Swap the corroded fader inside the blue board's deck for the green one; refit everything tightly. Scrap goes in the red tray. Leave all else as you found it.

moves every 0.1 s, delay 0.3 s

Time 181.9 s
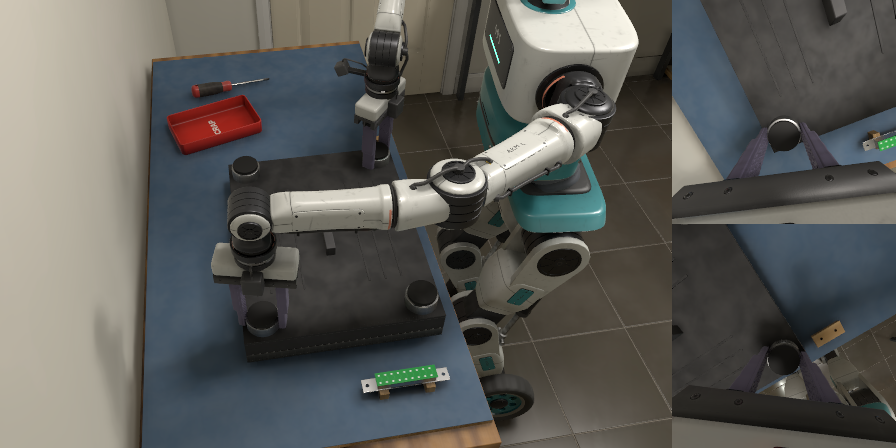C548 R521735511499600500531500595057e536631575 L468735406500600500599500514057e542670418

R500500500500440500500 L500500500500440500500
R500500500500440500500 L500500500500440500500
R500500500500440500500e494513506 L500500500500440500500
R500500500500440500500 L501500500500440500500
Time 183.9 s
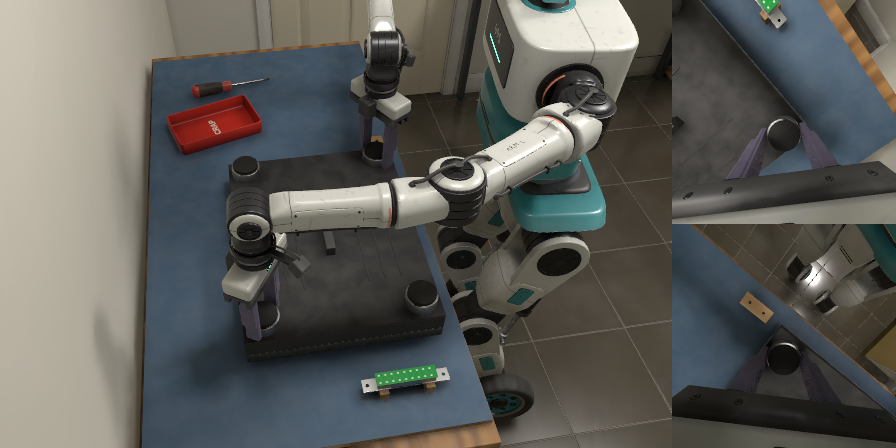C548 R521735511500600500571500429067e524657586 L468735406500600500469500405057e542669418

R500500500500560500500 L500500500500560500500
R501500499500560500500 L500500500500560500500
R501500500500560500500 L500500500500560501500
R500500500500560500500e503488498 L500500500500560501500
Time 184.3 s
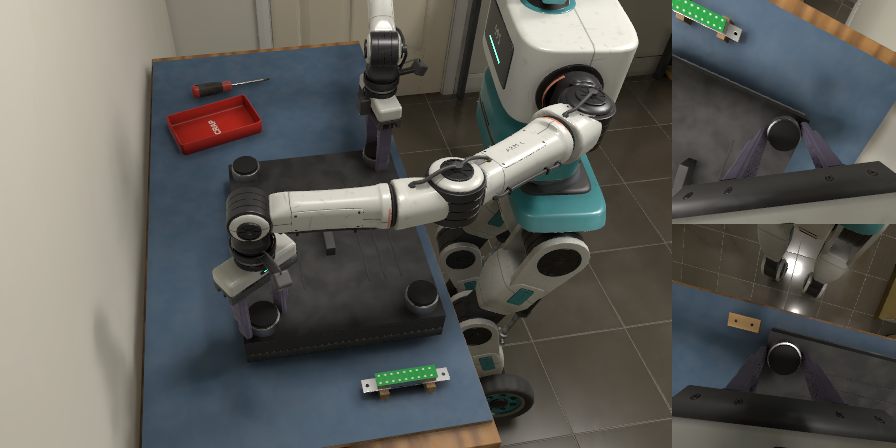C548 R521735511500600500505500400063e525654585 L468735406500600500413501451063e542670419

R500500500500560500500 L500500500500560500500
R500500500499560500500 L500500500500560500500
R500500500499560500500 L500500500500560500500
R500499500500559500500e506485496 L500500500499559500500
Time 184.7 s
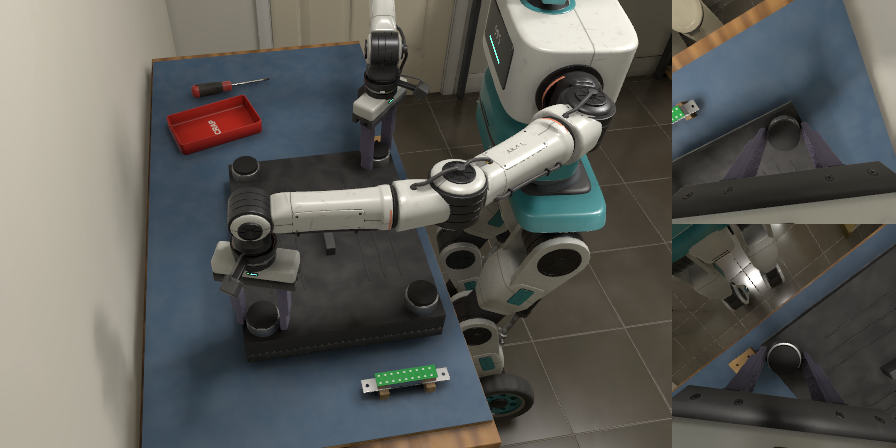C548 R521735511500600500425500434063e526650584 L468735406500600500407500537063e542669418

R500500500500559500500 L500500500500559500500
R500500500500560500500 L500500499500560500500
R500500500500560500500 L500500500500560500500
R500500500500560500500 L500500500500560500500
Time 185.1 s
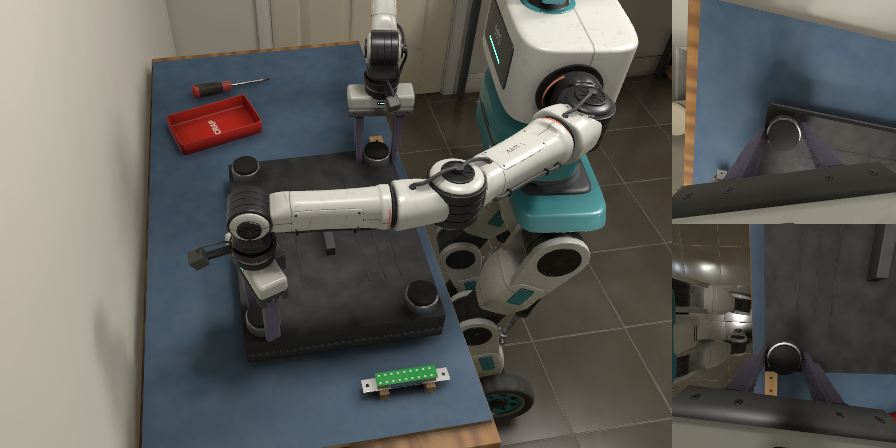C548 R521735511500600500401500517063e528644582 L468735406500600500471500596063e542670418

R500500500500560500500e509483492 L500500500500560500500
R500500500500559500500 L500500500500560500500
R500500500500559500500 L500500500500560500500
R500500500500560500500 L500500500500560500500
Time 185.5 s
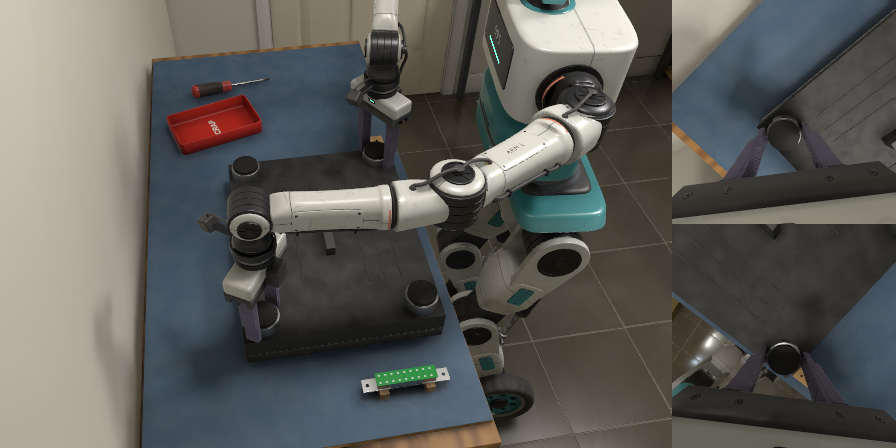C548 R521735511500600500452500588063e531638580 L468735406500600500557500582063e542670418

R500500500500560500500 L500500500500559500500
R500500500500560500500 L500500500500559500500
R500500500500560500500 L500500500500560499500
R500500500500559500500 L500500500500560499500
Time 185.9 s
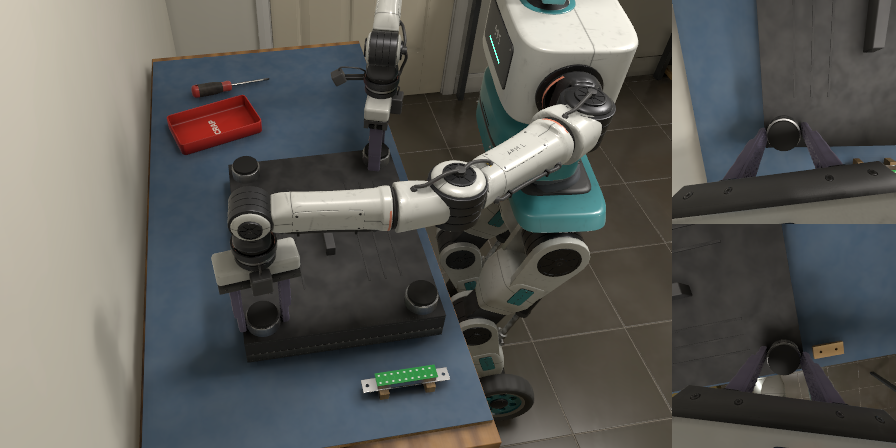C548 R521735511500600500539500592063e536631575 L468735406500600500600500507063e543670418

R500500500500557500491 L500500500500558500491
R500499500500546500500 L500500500500546500500
R500499500500528500500 L500500500500528500500
R500500500500491500500 L500500501500492500500
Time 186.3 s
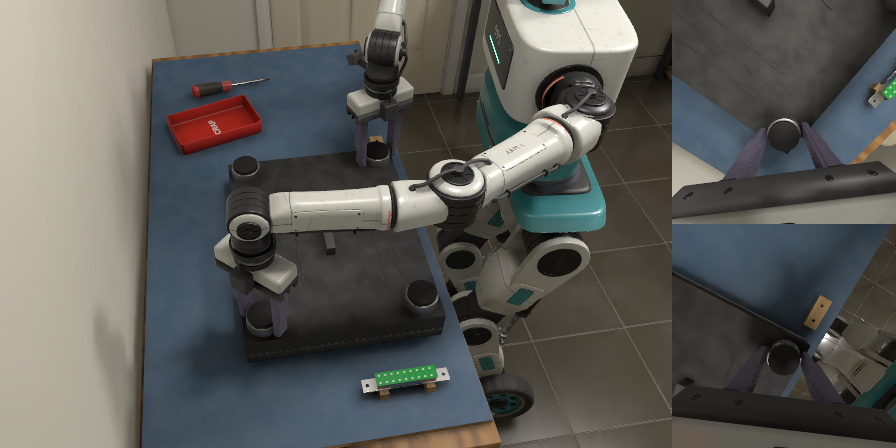C548 R521735511500600500596500529063e542625570 L468735406500600500569500427063e542670418

R500501500500458500500 L500500500500458500500
R500501500500443499500 L500500500500443500500e500497500
R500501500500439500495 L500500500500440500496
R500500500500439500500 L500500500500440500500
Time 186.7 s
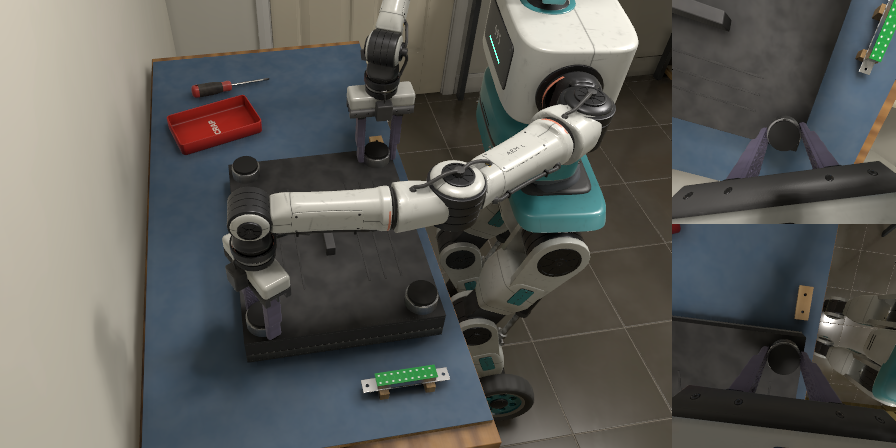C548 R521735511499600500594501534058e542625570 L468735406500600500573500432057e542671418

R500500500500440500500 L500500500500440500500
R500500500500440500500 L500500500500440500500
R500500500500440500500e490515509 L500500500500440500500
R500500500500440500500 L500500500500440500500
